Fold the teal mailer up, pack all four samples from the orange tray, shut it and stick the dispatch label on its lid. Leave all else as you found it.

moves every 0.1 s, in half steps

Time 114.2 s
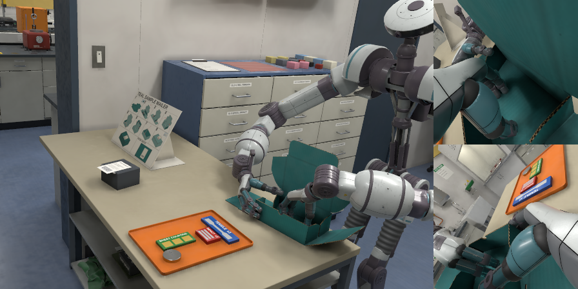C520 R564677595575520437434515427116t537486652i530618654m505626656e582635751 L589685576500600500551500414062t522483653i530400655m506401654e708633531

L496502495506494501500t499495500i500507500m500506500
L492476493509488505500t500491500i500511500m500509500e517494491
L492446493511484509500t500488500i500512500m500510500e524486486
L498422492513478510500t500490500i500505500m500504500e535482484
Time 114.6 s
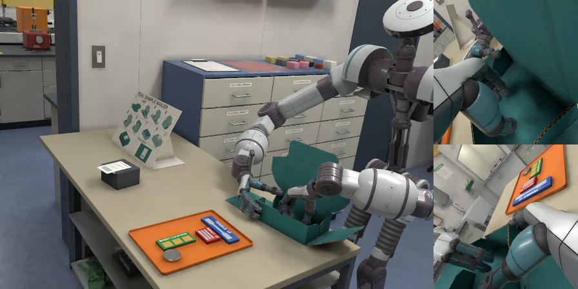C520 R564677595575520437434515427116t537485651i531617654m505626656e581635751 L588681576498600504556504417048t521477653i530409655m506408654e711632529

L504412489516472512500t500497500i500504500m500504500e552482482
L508408486519468516500t500497500m500503500
L511416485521466519500t501490497i500509498m500504499
L521430484521470519500t500499500i500501500m499500500
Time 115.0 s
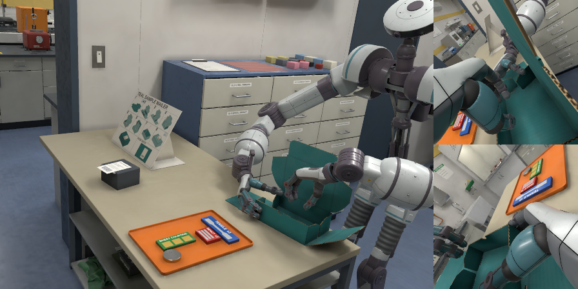C520 R564677595575520437434515427116t536485652i530617654m505626656e581635751 L588659573483597514572522435033t522468653i530416654m506415654e723628525

L534450478519476518500t500501500m499500500
L551464468517480519500m500500501
L574474453516484521500
L583480445514488520500e636444494
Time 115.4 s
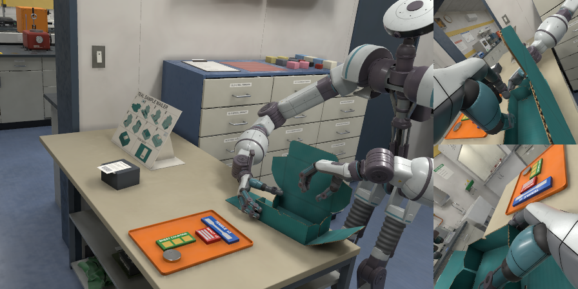C520 R564677595575520437434515427116t537485652i530617654m505626656e581635751 L599648567466591522577540450034t521469653i530415655m506415655e746623524

L574492446512492519500e615442498
L562502450511496516500e593460508
L555506453511500516500
L553508452510500515500
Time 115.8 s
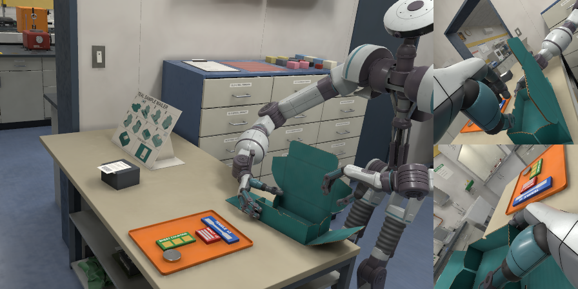C520 R564677595575520437434515427116t537485652i530617654m505626656e581635751 L613646557453584527572554457034t521469653i530415655m506415655e767614526

L555512449510500515500
L555514449511502516500
L555520449513502517500
L560536449514500520500e544568572
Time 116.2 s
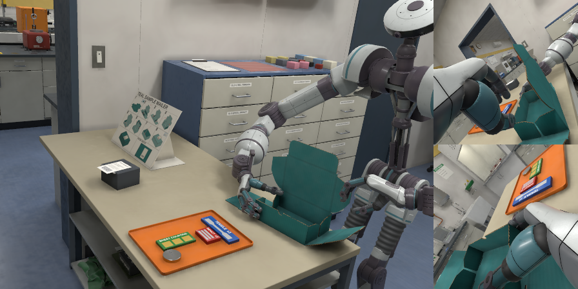C520 R564677595575520437434515427116t537485652i530617654m505626656e581635751 L625647546443575534564566461034t521469653i530415655m506415655e780622536

L563554451516500521500
L561574459514500520500
L553584469510500515500e510570571
L538572478507500511500e502548548
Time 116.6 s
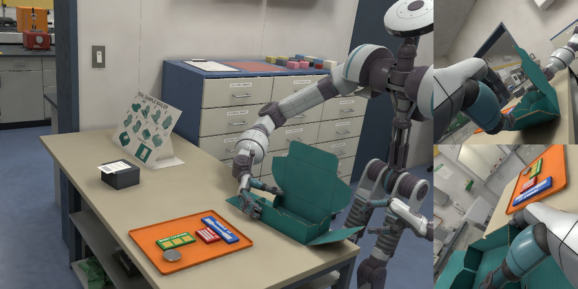C520 R564677595575520437434515427116t537485652i530617654m505626656e582635751 L636658539433563539555577468034t521469653i530415655m506415655e785638553

L522550485505502507500
L510530494
hold
hold
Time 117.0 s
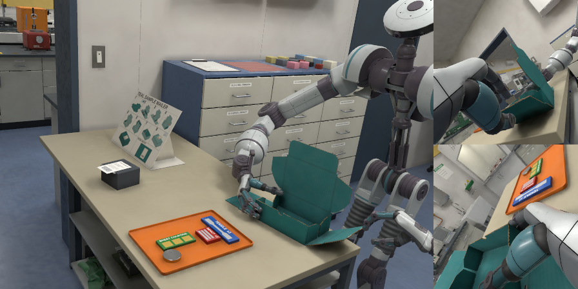C520 R564677595575520437434515427116t537485652i530617654m505626656e581635751 L641666537430559541550581470034t521469653i530415655m506415655e784642557

hold
hold
L498506499i500501500m500501500
L498526499t500497500i500504500m500504500
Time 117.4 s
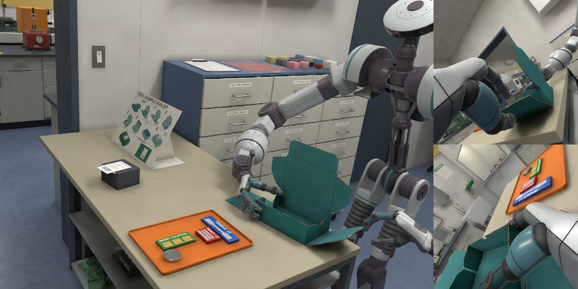C520 R564677595575520437434515427116t537485652i530617654m505626656e581635751 L641667537431559541551581469033t521469653i530415655m506415655e784642557

L497546498t500495500i500505500m500505500
L497556498i500505500m500505500e484522511
L493554500t500496500i500504500m500504500e483518509
L485538510t500499500m500501500
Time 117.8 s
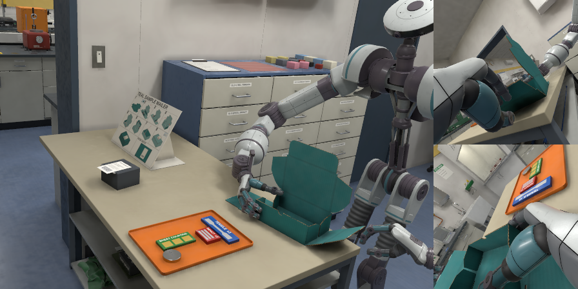C520 R564677595575520437434515427116t537485652i531617654m505626656e581635751 L640678537431559542550581470022t522464653i530421655m506421655e781647560

L473516522500502500500t500491498i500507498m500504499
L459506539501504498500t500499500i499500500m499500500
L448500549501506498500t500497499i500502499m500502499e473512495
L450490550500506500500t500503501i500497501m500499500e474506489
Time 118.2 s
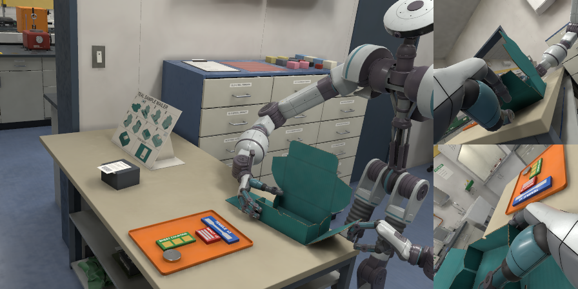C520 R564677595575520437434515427116t537485652i531617654m505626656e581635751 L630679546432559544549581468016t522460652i530424654m506423654e776650560

L455478541498506499500m500499500
L461472535498508499500m500498501
L462468533500512500500
L462474533500514500500
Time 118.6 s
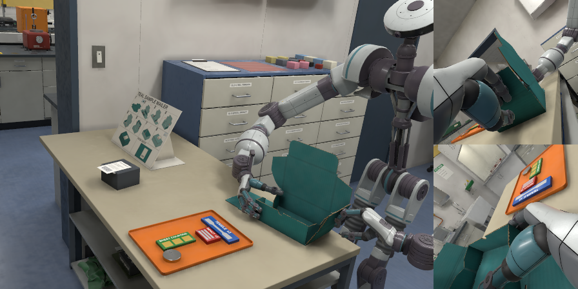C520 R564677595575520437434515427116t537485652i531617654m505626656e581635751 L623673553435559548548581465020t522462653i530422655m506422655e770650556

L460480532500516500500
L459490534502516501500e451506481
L458498536500514500500
L463506532500508500500
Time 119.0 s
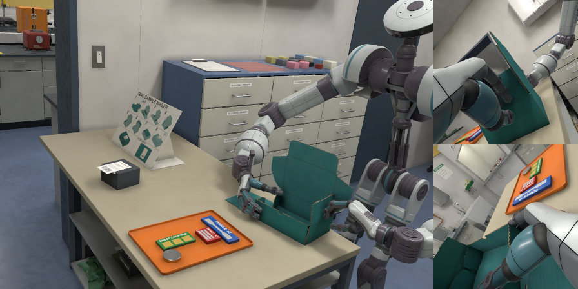C520 R564677595575520437434515427116t537485652i530617654m505626656e581635751 L614670561441559555543581459019t522462653i530424654m506422655e760651552

L468514527499504497500i500497501
L478518522493502491500i500496501
L482520519484500484500i500495501
L484522516474500473500i500497501
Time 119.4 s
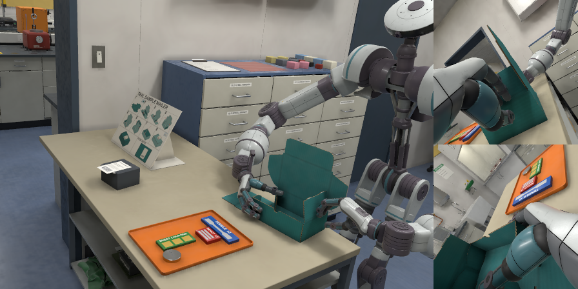C520 R564677595575520437434515427115t536486652i530616654m505626656e582635751 L611672565447567552548575454022t522462653i530418655m506421655e756651550

L485530514468500467500
L486540512469498470500i500504500e488444442
Ri500505500m500494498 L487548511471498474500i500514498
Ri499506500 L489556510471500471500i500522497
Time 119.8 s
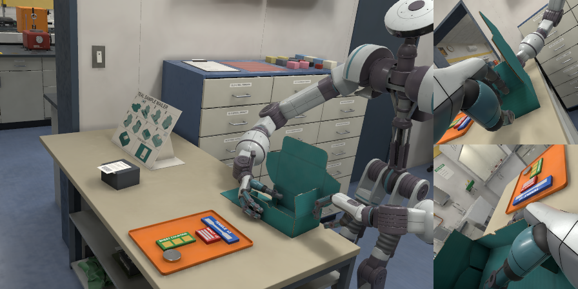C520 R565678595575520436434514426108t528491654i530617655m505622655e582636751 L609673565460582540559557443033t522462653i531397657m506421655e754639538

Ri499506500 L490562513465500465500i499531495
Ri499506500 L486564515455498458500i499539494
L487562518449498449500i498546491
R492506498501500498500i500500499 L492504498501500498500t500511500i497539491m500490499e500500500
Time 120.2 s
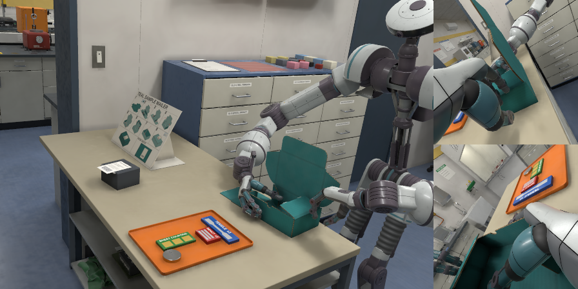C520 R565678596575520437434513426109t522493654i529625655m505620654e583637750 L608671567475593526566536434032t522463653i532400657m506421655e747630529

Ri501499499 L495514493511500509500i497538490m500489499
L497514489i497533489m500491500
Ri500497501 Li498522492m500491503
Ri500494501 L498512499i498516494m500488505
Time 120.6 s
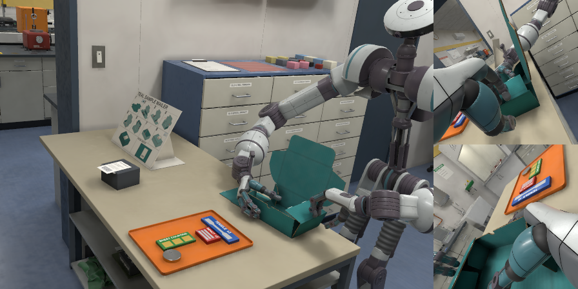C520 R563678595574521436433514427108t522492653i530622654m505620654e582636751 L607671566469589533563545437031t521473653i530426650m506418651e749633532

Ri500491502 Li498513495m499485505
Ri500493501 Li499489504m499489504
Li500479507m499491504
Ri500502500 Li501480506
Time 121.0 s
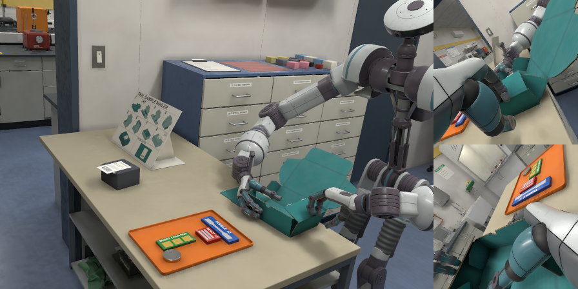C520 R563678595574520436434514427105t522492653i530614656m505620654e582636751 L607671566470590531564543436041t521473653i529419653m506405655e749632531

Ri500508499
Ri500512498 Li501493501m499501501
Ri500512497 Li501494501m499505500
Ri500504499 Lm499508500
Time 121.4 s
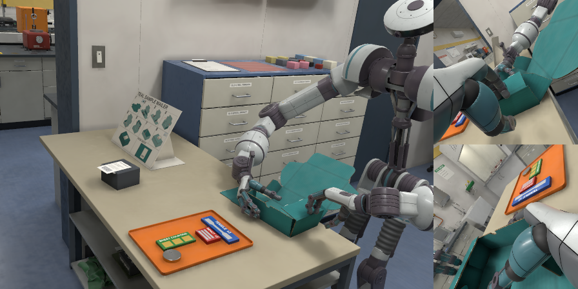C520 R563678595574520436433514427111t522492653i530627653m505620654e583636751 L607671566469590531564544436047t521474653i530413654m506400657e749632531

Ri500496500 Li500494501m499510499
Ri500493501 L501516498499498497500t500503500i500491501m499509498
Ri500494501 L512516488506498506500t500504500i500489501
L525518473514498515500i500489501m500509498
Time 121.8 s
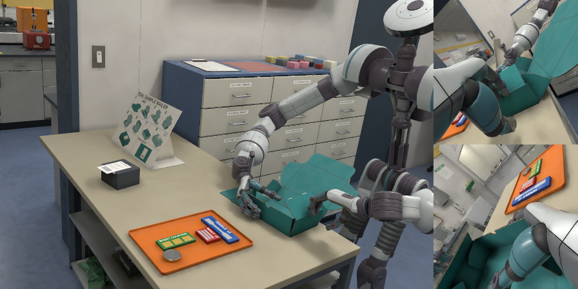C520 R563679595574520436434514427108t522492653i530620654m505620654e583636751 L609672564466588534562548438049t521476653i530405655m505408655e751633532

L537510461520496521500i500494500m501502499
L545502455519494523500i500497500m501498500
L553496450517492522500i500501500
L557492446517488519500i500504500e563510535
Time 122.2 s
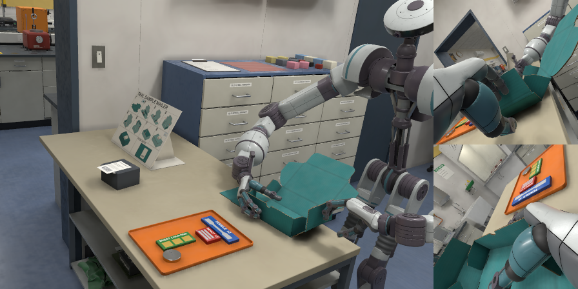C520 R564679595574520436434514427108t521492653i530619654m505620654e582636751 L618671555450575543555566449052t521477653i530402655m506408654e763638540

L551484453514488513500i500505500m500499500e555500525
L536478466509490508500i500504500e542494515
L511460485502492501500e525478496
L488444505496494495500e512460472
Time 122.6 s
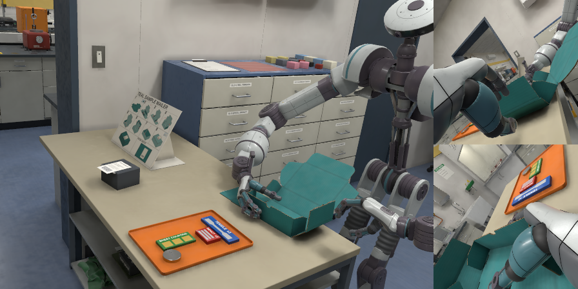C520 R564678595574520436434514427108t521492653i530619654m505620654e582636751 L623663549444571542555570456050t521477653i530406655m506407654e772636543

L468426519490494489500
L459424527489496484500
L460428525489498484500
L469450521491498488500
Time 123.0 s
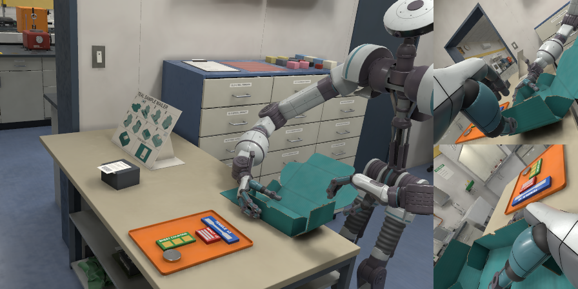C520 R563679595574520436434514427108t522492653i530619654m505620654e582636751 L615648554451580535564560452050t521477653i530407655m506407654e768623531

L483476513494498494500
L495492504
hold
hold
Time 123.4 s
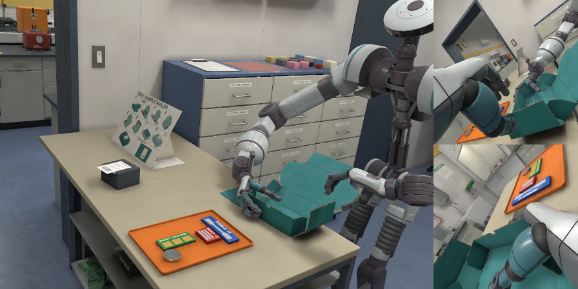C520 R564679595574521436433514427108t522492653i530619654m505620654e582636751 L614646555452581533565558451050t521477653i530407655m506407654e766619528

hold
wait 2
L501500503
hold
hold
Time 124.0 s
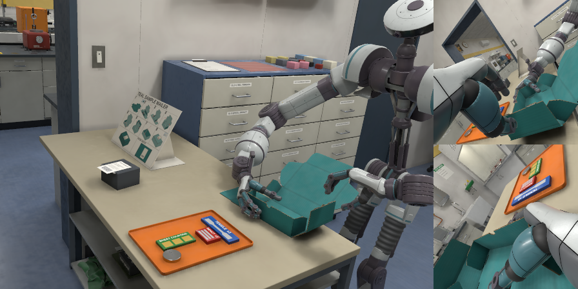C520 R564679595574521436433514427108t522492653i530619654m505620654e582636751 L614646555452581533565558451050t521477653i530407655m506407654e766619529

hold
L485494514499500495500t500503500i500497500m500497500e481486484
L468488535495502488500t500506500i500494500m500494500e459484476
L446484552488504481500e424514483
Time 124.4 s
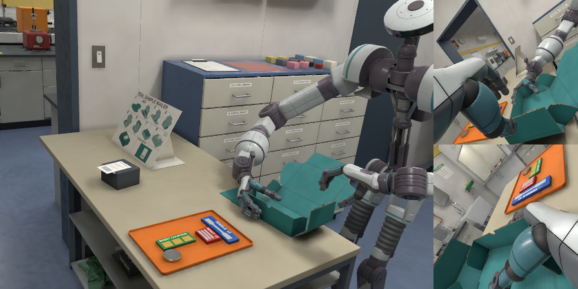C520 R564679595574521436433514427108t522492653i530619654m505620654e582636751 L610645560457585532568553449058t521481653i530403655m506403655e762618526

L430486568484504477500e390554503
L420498574480506474500e361576516
L415508571478508473500e345558516
L416524569477512472500
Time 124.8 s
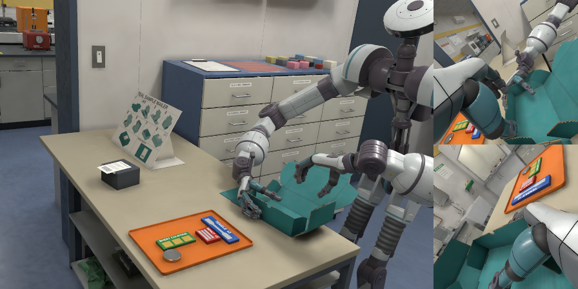C520 R564679595574520436433514427108t522492653i530619654m505620654e582636751 L593646575477595521573531439062t521483653i530401655m506401655e734630527

L419532566476516474500
L432552557478516478500
L446566545481516484500
L462574529485516489500
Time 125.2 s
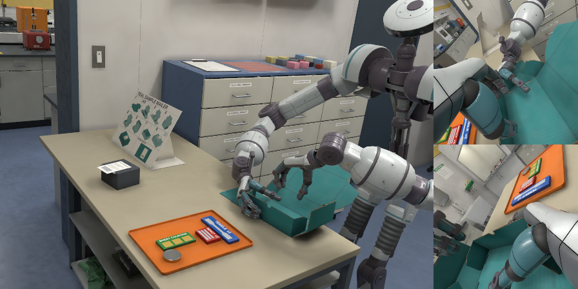C520 R563679595574520436433514427108t522492653i530619654m505620654e582636751 L581656585492599509568512428062t521483653i530401655m506401655e705633531

L474578520489514491500
L484576511492510493500
L493572508493508496500
L497566505497506498500
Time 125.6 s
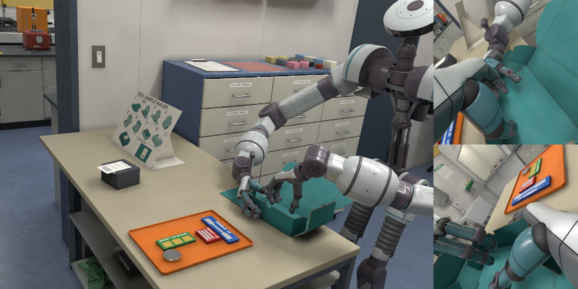C520 R564679595574521436433514427108t522492653i530619654m505620654e582636751 L577674588499600503562502421062t521483653i530401655m506401655e698636536

L498560503497506498500
L500548500
L500536500
L500530500
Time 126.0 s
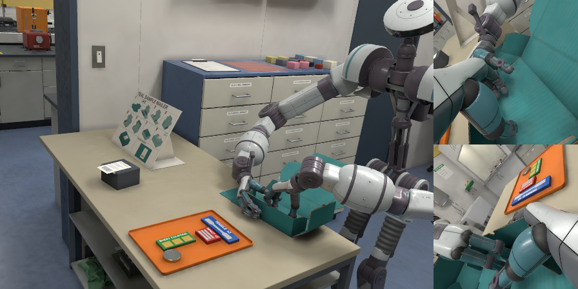C520 R564679595574521436433514427108t522492653i530619654m505620654e582636751 L577683588500600501560501420062t521483653i530401655m506401655e698639538

L502526501
L500524500
L500530500
L501532498
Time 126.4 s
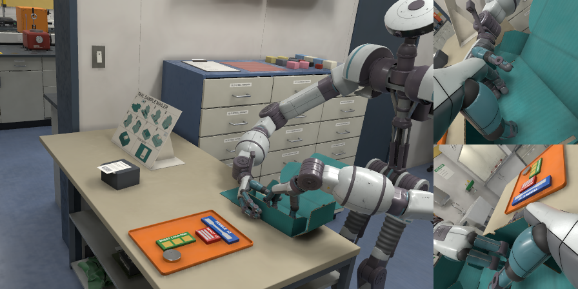C520 R564679595575520436434514427108t521492653i530619654m505620654e583636751 L577685588500600501560501420063t521484653i530402655m506401654e698640539

Lm500499500
hold
Ri500501501 Lt500498501
Li499499500
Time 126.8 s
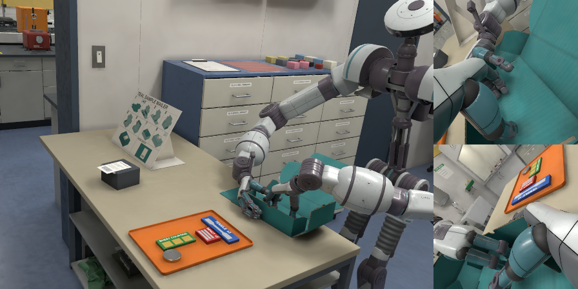C520 R564679596575520437434514427108t522492653i530620655m505620654e583636751 L577685588500600501560501420063t521484653i530401655m506401654e698640539

hold
Ri500498500 Lt500498501i499499500m500499501
Ri500505499m500513500
Ri502519494m501520497 Lt501497501m500498501
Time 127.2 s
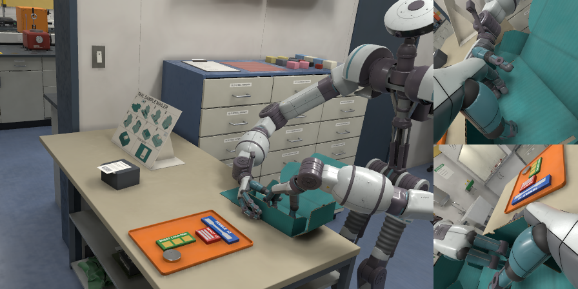C520 R564679596575520437434514426114t521492653i530623655m505627655e583636751 L577685588500600500560500420062t521484654i530401654m506401654e697640539

Ri504519494m501520496 Li500498500
Ri507519492m501520494 L502532497t501497500
Ri509518491m500520493
Ri508517490m500518492
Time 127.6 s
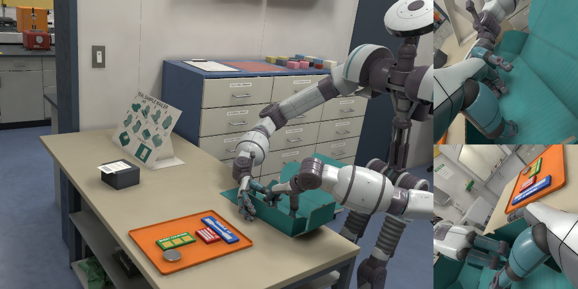C520 R564679595575520436434514427119t521492653i539650644m506654647e583636751 L577685588500600500560500420062t521484654i530401654m506401654e697640539

Ri504516489m500514494
Ri496508494m500509496 Li499498501
Ri490508494m500507498
Ri487508493m500506498
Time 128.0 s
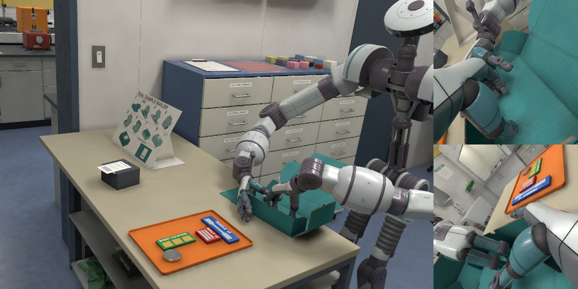C520 R564679596574520436433514427119t522491653i533661637m506668641e583636751 L577685588500600501560501420062t521484653i530401655m506401654e697640539

Ri489507493m500506498
Ri496507493m500506497
Ri506506494m500506497 Lt501497500
R493498500 Li500498500
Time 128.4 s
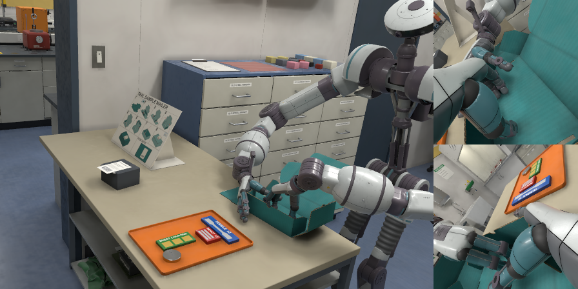C520 R564679596574520436433514427119t522491653i530667631m506676638e583636751 L577685588500600501560501420062t521483653i530401655m506401654e698640539

R485486510498502499500
R475474518497504501500
R471468525497506501500i507506494m500503498
R468464530497508501500i505506494
